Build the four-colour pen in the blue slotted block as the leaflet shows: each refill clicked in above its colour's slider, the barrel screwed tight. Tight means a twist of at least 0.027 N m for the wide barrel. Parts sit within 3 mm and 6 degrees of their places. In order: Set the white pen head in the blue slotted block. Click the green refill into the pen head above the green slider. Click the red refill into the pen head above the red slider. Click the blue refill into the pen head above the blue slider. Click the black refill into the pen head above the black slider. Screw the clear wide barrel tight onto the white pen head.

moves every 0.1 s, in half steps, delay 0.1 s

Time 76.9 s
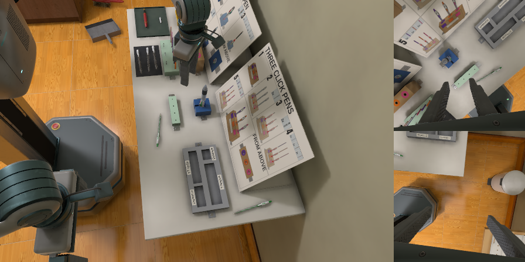C561 R450660276500600500512500401128e373596241 L505678397500600500459500409046e465617472

L495498501500498500500
L496498502
hold
hold
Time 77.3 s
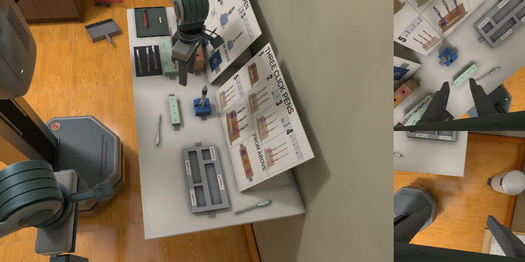C561 R451660276500600500512500401128e373596241 L504678396500600500460500408046e464617472

hold
hold
hold
hold
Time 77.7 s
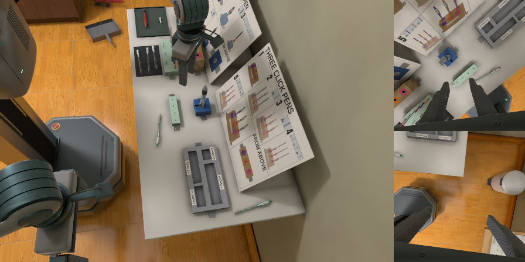C561 R450660276500600500512500401128e373596241 L504678396500600500460500408046e464617472

hold
hold
hold
hold
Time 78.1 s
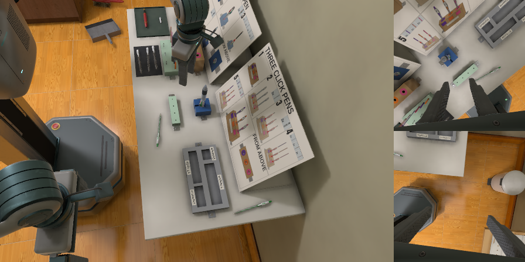C561 R450660276500600500512500401128e373596241 L504678396500600500460500408046e464617472

done
